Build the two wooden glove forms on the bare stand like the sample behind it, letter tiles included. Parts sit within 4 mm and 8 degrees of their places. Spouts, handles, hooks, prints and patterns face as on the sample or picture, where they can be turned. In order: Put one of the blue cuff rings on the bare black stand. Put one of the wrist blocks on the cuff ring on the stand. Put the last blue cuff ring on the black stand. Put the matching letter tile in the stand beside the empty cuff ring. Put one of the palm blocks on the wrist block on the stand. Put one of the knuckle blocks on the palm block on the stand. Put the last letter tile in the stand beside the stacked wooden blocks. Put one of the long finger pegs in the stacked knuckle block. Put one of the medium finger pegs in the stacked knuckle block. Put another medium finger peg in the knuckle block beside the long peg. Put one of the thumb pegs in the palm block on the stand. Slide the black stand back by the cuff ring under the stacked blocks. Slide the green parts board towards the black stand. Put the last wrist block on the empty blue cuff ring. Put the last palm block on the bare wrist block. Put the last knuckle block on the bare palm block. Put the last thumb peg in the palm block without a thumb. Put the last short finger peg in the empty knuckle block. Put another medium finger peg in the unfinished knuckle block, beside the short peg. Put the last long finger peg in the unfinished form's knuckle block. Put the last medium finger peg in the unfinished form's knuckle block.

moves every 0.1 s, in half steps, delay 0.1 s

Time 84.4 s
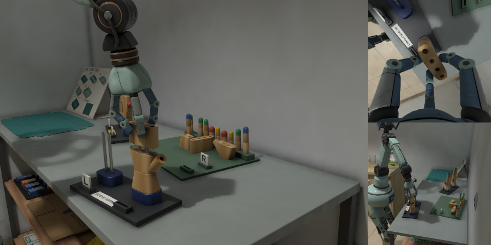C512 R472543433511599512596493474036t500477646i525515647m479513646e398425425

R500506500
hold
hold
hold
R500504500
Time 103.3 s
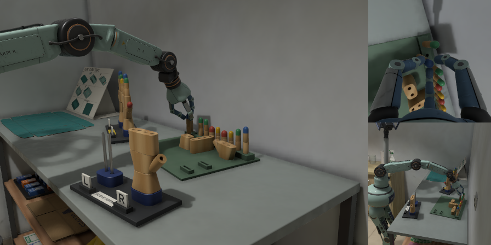C512 R500564570533586540594473479021t500481646i517509646m484509646e421489484

Rt500503501i498499501m502499501
Rt500501499i498498498m502499498
Rt500504497i493496496m507496496
Rt500508495i489493493m511493493
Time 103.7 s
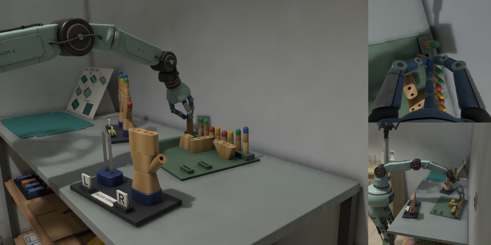C512 R500563570533586540594473479016t500484647i514508647m487508647e421489484

hold
Rm510494494
Ri491495496
hold
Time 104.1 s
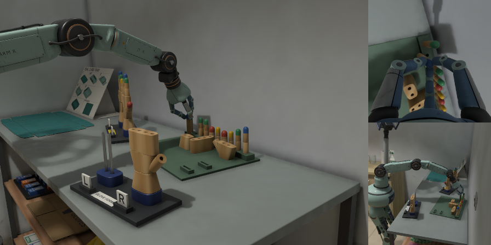C512 R500564570533586540594473479013t500485645i513507645m488507645e421489484

hold
R500484500t500514493i482490489m518490489
R500470500t500523486i473485479m528484478
R500458494t500525484i471484476m530483475
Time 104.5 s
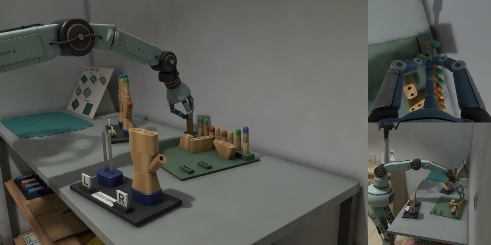C512 R500562570533586540594473479013t500485645i513507645m488507645e421488484

R498456484
R493454456t500524485
R487456428
R482460410498502502500m529482475
